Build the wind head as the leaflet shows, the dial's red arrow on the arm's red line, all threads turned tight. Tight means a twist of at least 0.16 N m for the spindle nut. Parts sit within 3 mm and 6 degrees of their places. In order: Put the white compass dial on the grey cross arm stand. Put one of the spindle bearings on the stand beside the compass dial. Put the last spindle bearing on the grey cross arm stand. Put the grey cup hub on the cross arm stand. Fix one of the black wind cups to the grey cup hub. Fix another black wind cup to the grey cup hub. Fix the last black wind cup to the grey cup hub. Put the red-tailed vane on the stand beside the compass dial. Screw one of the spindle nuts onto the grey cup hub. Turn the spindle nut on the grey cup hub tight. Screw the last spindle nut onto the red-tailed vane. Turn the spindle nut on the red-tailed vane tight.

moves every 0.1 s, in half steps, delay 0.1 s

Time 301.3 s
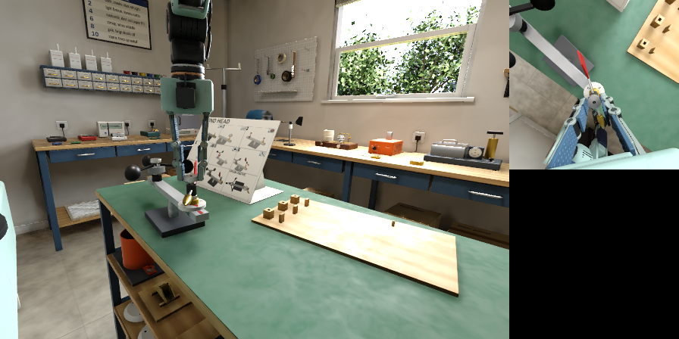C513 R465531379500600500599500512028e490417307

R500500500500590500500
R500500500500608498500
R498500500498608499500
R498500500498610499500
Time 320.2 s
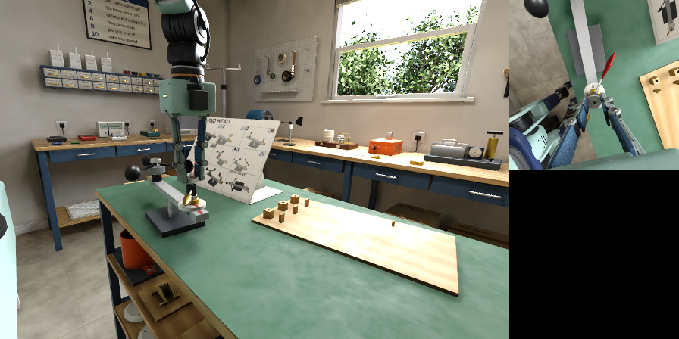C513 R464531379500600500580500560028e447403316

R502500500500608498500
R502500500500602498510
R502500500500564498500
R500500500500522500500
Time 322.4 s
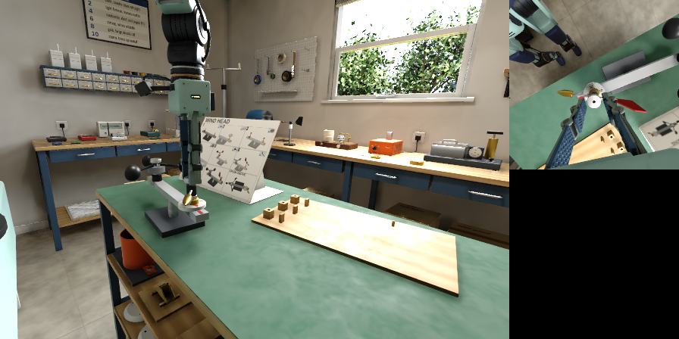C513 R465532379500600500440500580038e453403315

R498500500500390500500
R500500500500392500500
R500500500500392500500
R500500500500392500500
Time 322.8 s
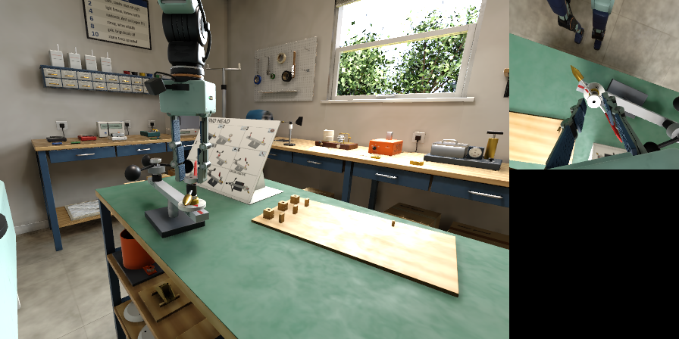C513 R465531379500600500400500502038e459404313

R500500500500390500500
R500502500500390500500
R500502500500390502500
R500500500500390502500
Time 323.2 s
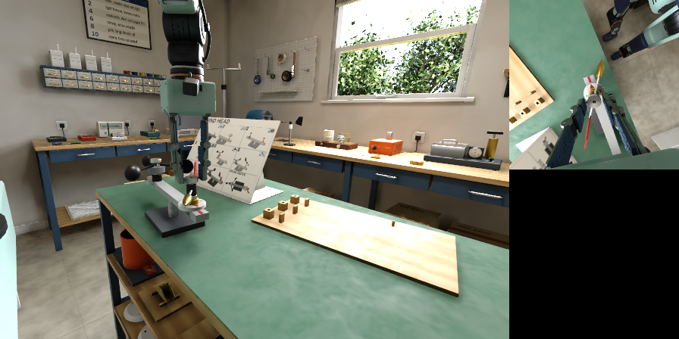C513 R465532379500600500423501436038e463405312

R500498500500390500500
R500500500500394500500
R500500500500390500500
R500500500500390500500
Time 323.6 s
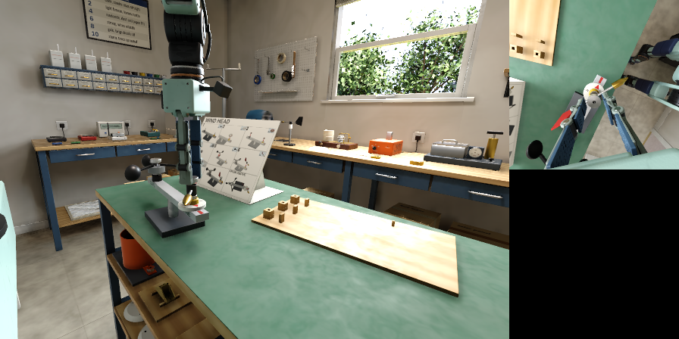C513 R465532379500600500494500400038e469406311

R500500500500390500500
R498500500500392502500e547522491
R500500502500394502500
R502500501500394500500
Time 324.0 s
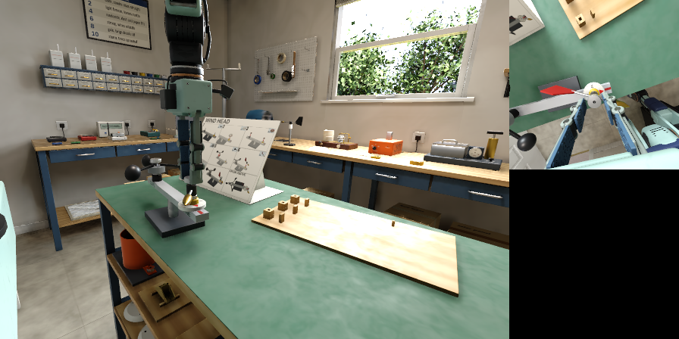C513 R465531379500600500577500436038e480411309

R500500500500392500500
R498502500500398502500
R500502500500438502500
hold
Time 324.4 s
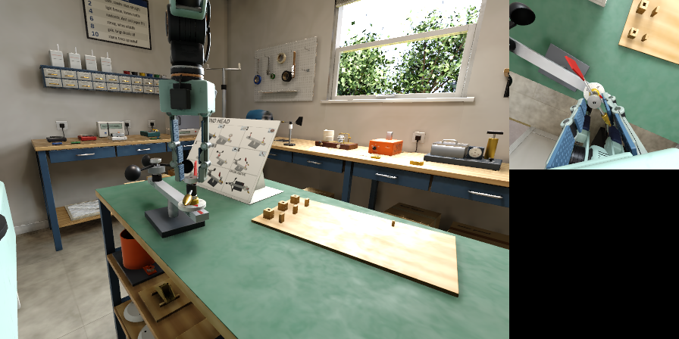C513 R465532379500600500600500505038e489416308

hold
R500500500500500500480
hold
hold
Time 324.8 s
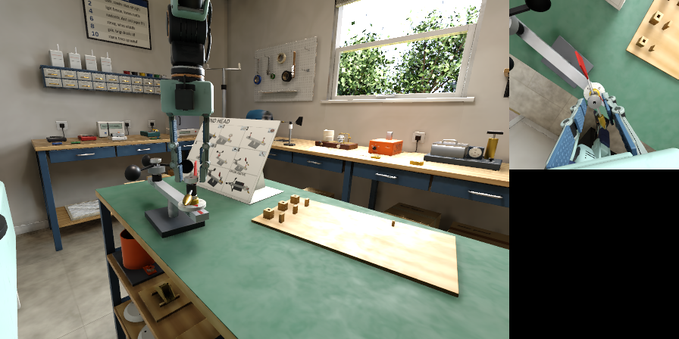C513 R465532379500600500600500509036e489416308

hold
hold
hold
hold
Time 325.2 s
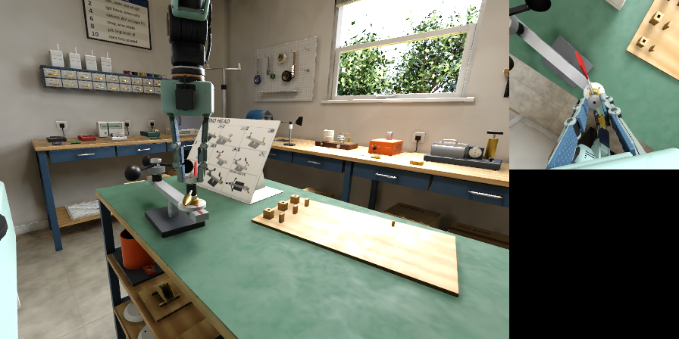C513 R465532379500600500600500509028e489416308

hold
R500500500500546500500
R500500500500592498500
R500500500500608498500
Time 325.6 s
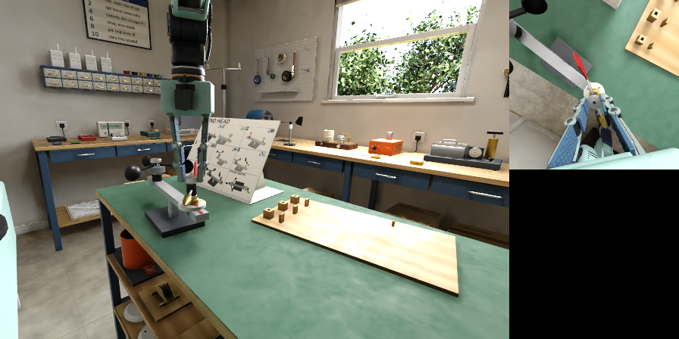C513 R465532379499600500599500486028e484414308

R500500500500608498500
R498500500500606498500
R498500500500608498500
R498500500500610498500
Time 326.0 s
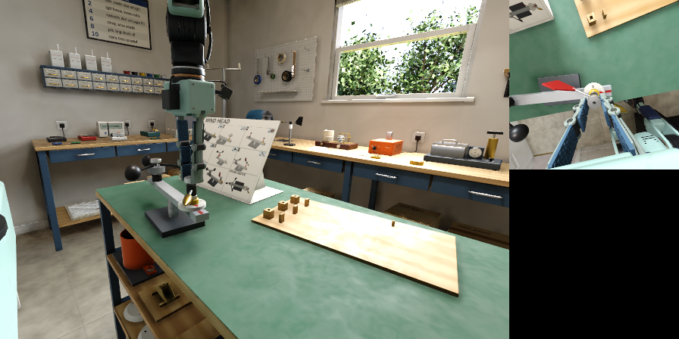C513 R465532379500600500558500418028e474408310

R498500500498608499500
R498500500498610500500
R498500500500610500500
R498500500500608498500
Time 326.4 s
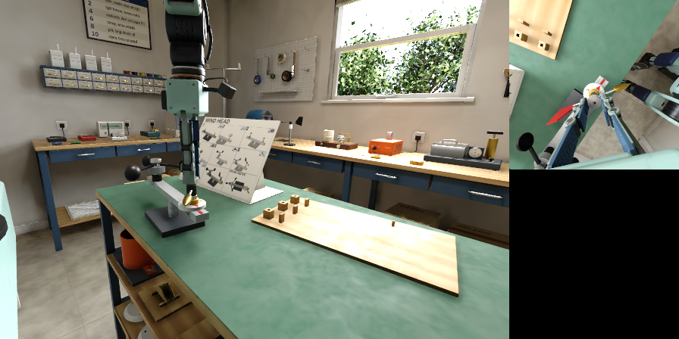C513 R465532379500600500489500401028e468406311

R499500502498606499500
R499500502498606500500
R499500502500610500500
R499500502500608500500
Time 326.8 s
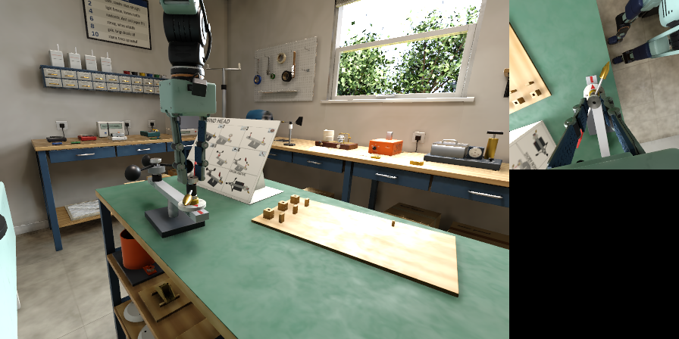C513 R465532379500600500421500439028e462405313

R499500502500610500500
R500500502500610500500
R500500502500608498500
R501500504500610498500
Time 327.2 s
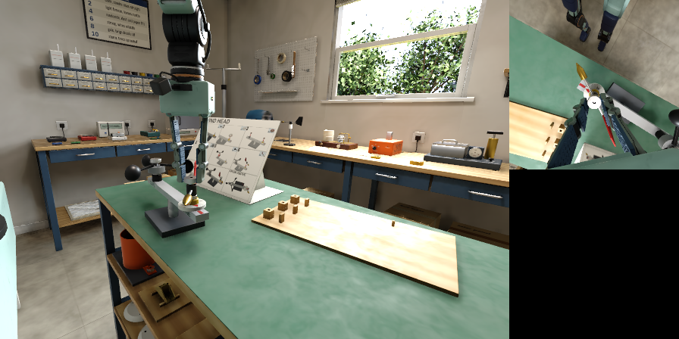C513 R465532379500600500401500515028e457404314

R500500502500608500500
R502500501500610498500
R502500501500610498500
R502500501500610498500
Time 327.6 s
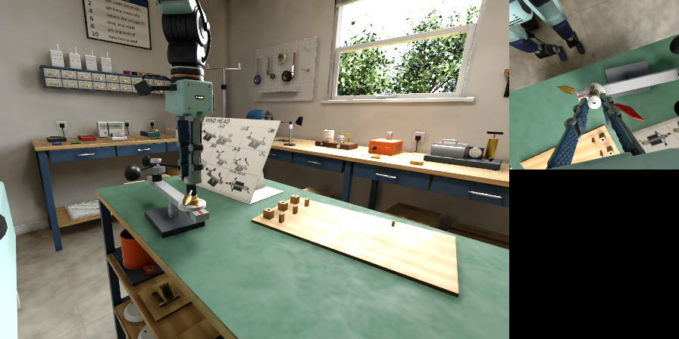C513 R464532379500600500443500582028e453403315

R502500501500608498500
R502500501500610498500
R502500501500606498500e491500504
R504500499500608498500
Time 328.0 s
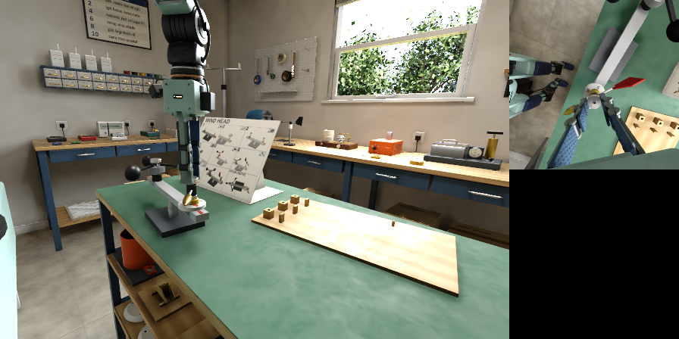C513 R464532379499600500532500595028e449403316

R504500499500608498500
R504500499498610499500
R502500500498610499500
R502500500500608498500
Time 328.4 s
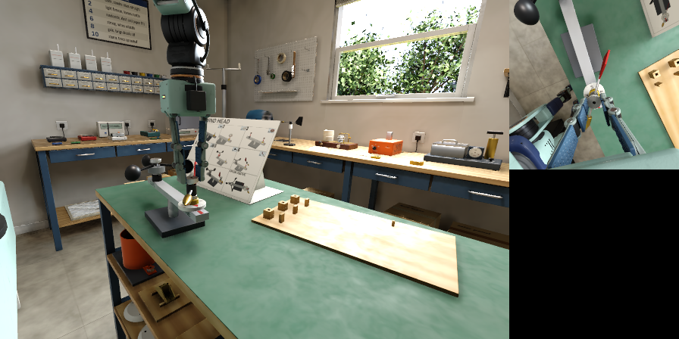C513 R464532379500600500590500543028e446403317

R500500500500478500500
hold
hold
hold
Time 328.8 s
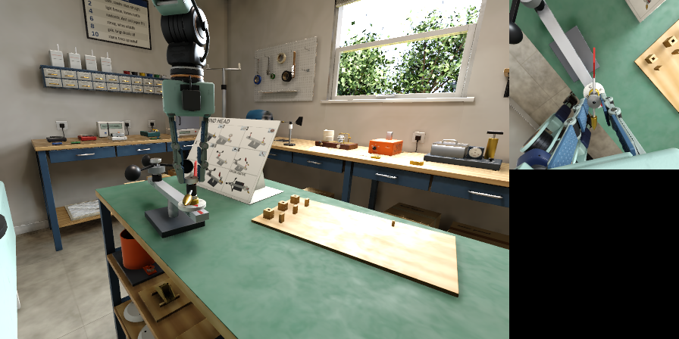C513 R464532379500600500591500542028e446403317

hold
R500500500500498502515
hold
hold
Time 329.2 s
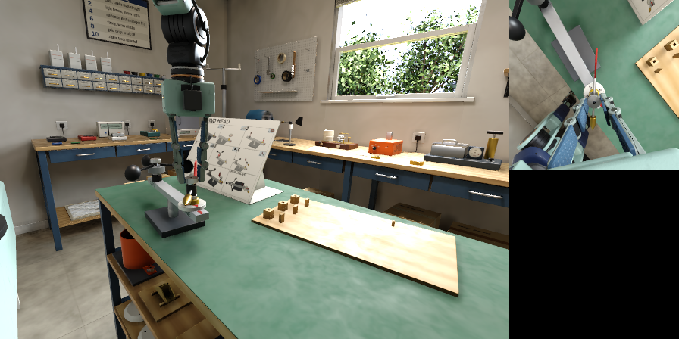C513 R465532379500600500590500543031e446403317

hold
R500496500
R500480500500492500500
R502460500500484500500
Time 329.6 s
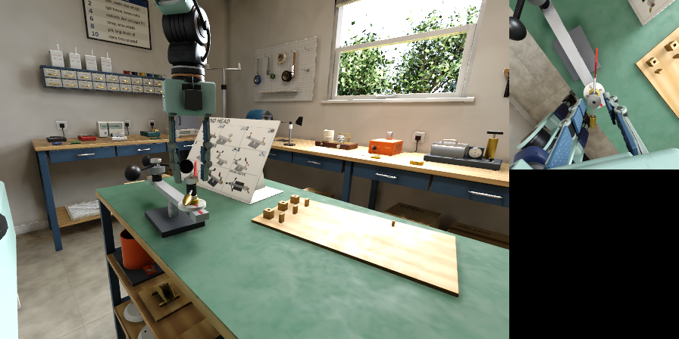C513 R465530379499600500589501545044e446403316

R508442498500478500500
R518432496500472500500
R538430489500462500500
R560436484498454500500
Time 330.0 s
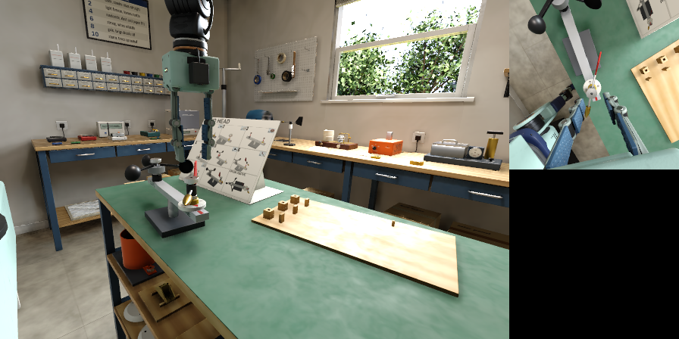C513 R467518378500600501580500560044e445400310

R572448481498450500500
R574460481498452500500
R566470483500458500500
R554476485500466500500
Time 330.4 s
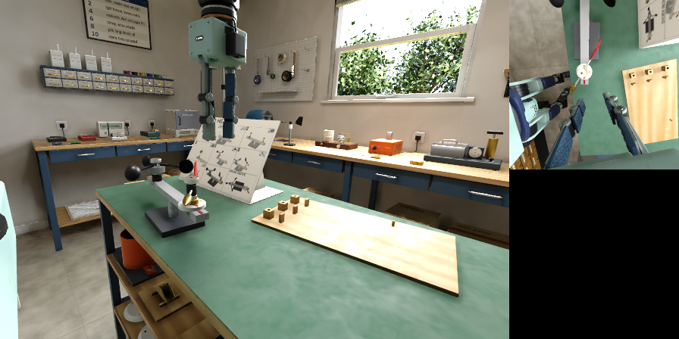C513 R482507374499600500554500584044e447399304

R538482489500476500500
R525488494500484500500
R512494497
R504498499498498499500
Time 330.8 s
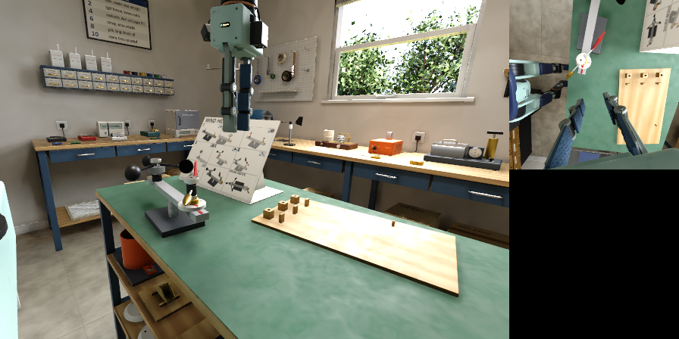C513 R490503372499600500539500592044e449399303

hold
hold
hold
hold
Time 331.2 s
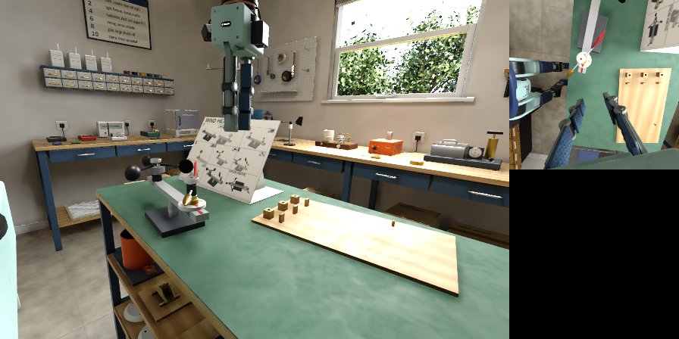C513 R490503372500600499539501592044e449399304

hold
hold
hold
hold
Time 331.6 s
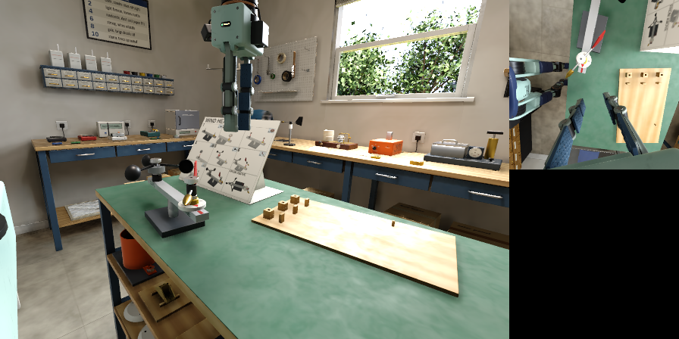C513 R490503372500600499539501592044e449399304

hold
hold
hold
hold
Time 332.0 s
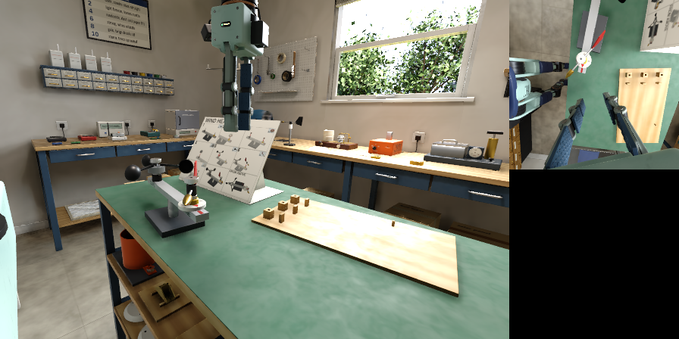C513 R490503372500600499539501592044e449399304

done
